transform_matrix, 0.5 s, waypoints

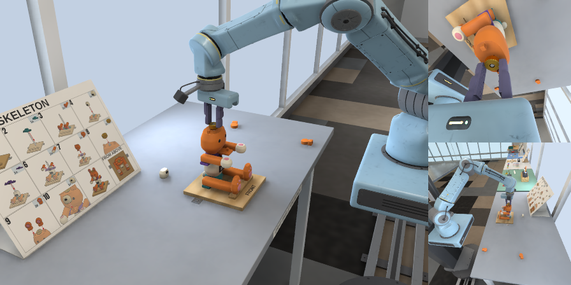R 556 263 193, 0 0 -100, 98 -18 0, 24. Camera 103 1110 599, 41 -80 -44, -89 -46 0
matrix: 0.182 0.983 -0.002 0.556 0.983 -0.182 0.001 0.263 0.000 -0.002 -1.000 0.193; gripper: 0.024

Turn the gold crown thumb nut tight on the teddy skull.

matrix: 0.955 0.295 -0.003 0.547 0.295 -0.955 0.001 0.255 -0.002 -0.002 -1.000 0.192; gripper: 0.015
